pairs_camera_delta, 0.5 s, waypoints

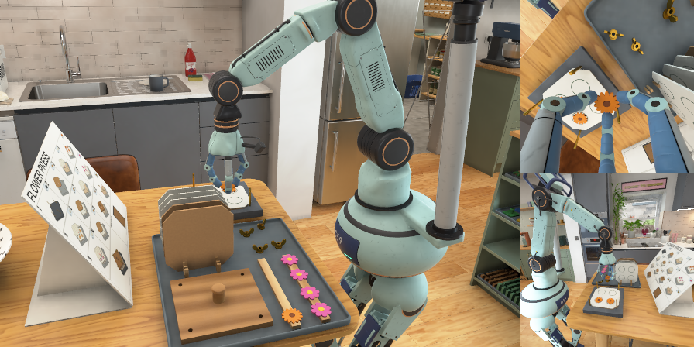R -85 28 1138, -1 92 40, -78 24 -58, 33, tips 0 -25 146, 21 12 146, -21 12 146. Base. Camera 1545, 2 -91 -40

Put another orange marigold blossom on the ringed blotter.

position x=-44 y=-18 z=+38 rotation rx=+0.5 ry=-2.7 rz=-0.7 grip=-15 thumb thumb_x=+0 thumb_y=+8 thumb_z=-3 index index_x=-10 index_y=-7 index_z=-5 middle middle_x=+11 middle_y=-6 middle_z=-5 | base forward=+0 left=+0 turn_left=+0.0
